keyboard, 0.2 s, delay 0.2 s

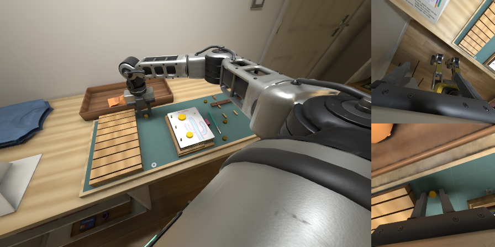R -185 391 420, -1 100 0, 97 1 26, 31. L -357 64 -49, 0 100 0, 75 0 66, 110. Base. Head -41 48. Camera 427, 0 74 68, 100 0 0

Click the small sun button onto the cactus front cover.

-
